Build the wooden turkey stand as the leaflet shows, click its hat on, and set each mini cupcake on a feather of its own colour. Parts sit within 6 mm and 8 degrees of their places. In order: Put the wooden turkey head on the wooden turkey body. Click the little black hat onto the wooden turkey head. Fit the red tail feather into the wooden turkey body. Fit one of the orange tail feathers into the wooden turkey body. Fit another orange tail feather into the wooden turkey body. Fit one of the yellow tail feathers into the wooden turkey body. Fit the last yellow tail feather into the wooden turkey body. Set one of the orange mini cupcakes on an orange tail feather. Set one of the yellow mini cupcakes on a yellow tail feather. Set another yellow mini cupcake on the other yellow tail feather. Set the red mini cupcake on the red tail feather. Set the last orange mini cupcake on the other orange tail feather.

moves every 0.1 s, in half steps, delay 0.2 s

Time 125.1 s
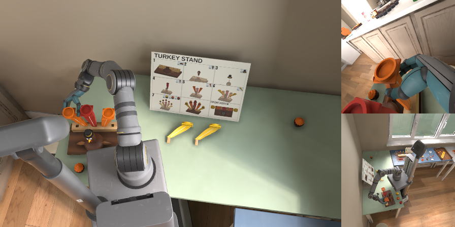C564 R386831409512536407405532500038t513513604i518564605m504564605e448762407

R502514500
R502510500
hold
hold
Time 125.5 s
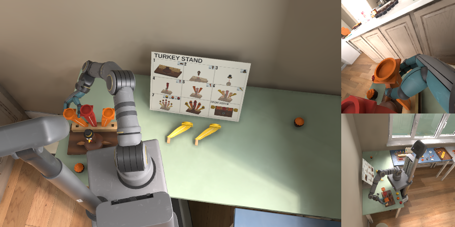C564 R386834408512536407405532500038t513513604i518564605m504564605e448763408

Rt500514498i499490498
Rt500506499i499495499m500497499
Rt500499500i500501500m500501500
hold
Rt500499500i500502500m500502500
Rt500498500i500502500m500503500
Rt500496500i500504500m500504500
Rt499494500i500507500m500507500
Rt499496500
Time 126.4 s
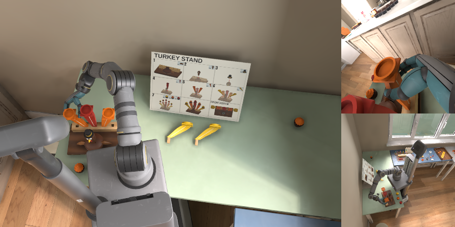C564 R386834408512536407405532500047t514508604i518568605m504568605e448763408

hold
hold
R498492518
R496480545
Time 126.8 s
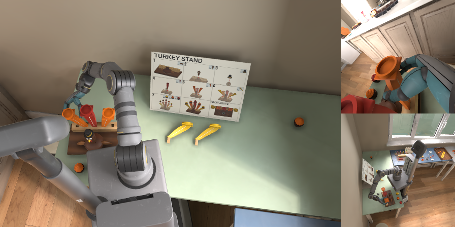C564 R386834409512536407405532500054t513505604i518573605m504572605e448763408

R499468571501504494500
R507460584500508488500t500502500i500498500m500499500
R524462575503516479500i500499500
R542470555502522471500t500507500i500496500m500498500
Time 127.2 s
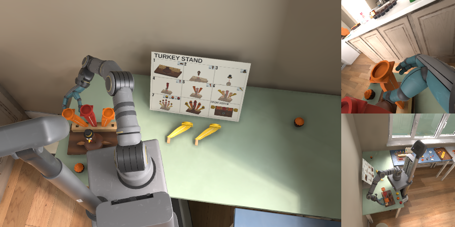C564 R386830418512536407406535502054t513506604i518573605m504572605e446766408

R557478535503528463500t500504500m500497500
R563484522505530459500t500504500m500498500
R565486516505530459500t499500500i500499500
R566488513505532459500t500502500i500498500
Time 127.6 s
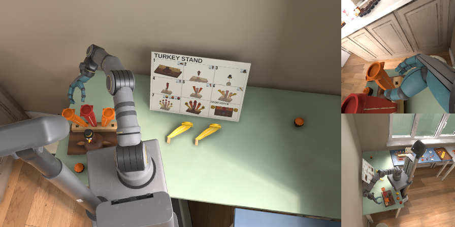C564 R394826425504536407417553517046t513511604i518569605m504570605e449760407

R566488511503532461500t500508500i500494500m500497500
R570490511503534461500t500501500i500499500m499500500
R572490511501534462500t500499500m500499500
R574490510501534462500t500496500
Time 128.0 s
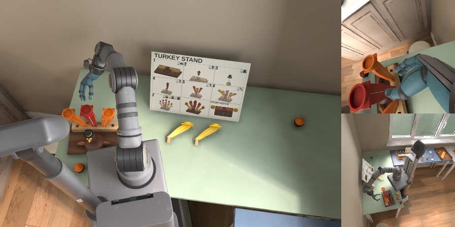C564 R403824427497538407433568530039t513515605i518565605m504568605e453750403

R574492510499536464500m500499500
R576492508499536464500
R578494508497538466500
R580494507497538466500
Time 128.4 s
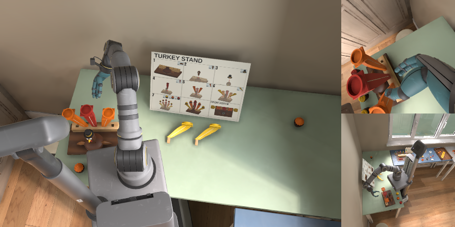C564 R415823429486539409456579541044t513511604i518567605m504568605e455742398

R582494507498540468500
R582494507498540468500
R581494505496542470500
R583496501494542471500
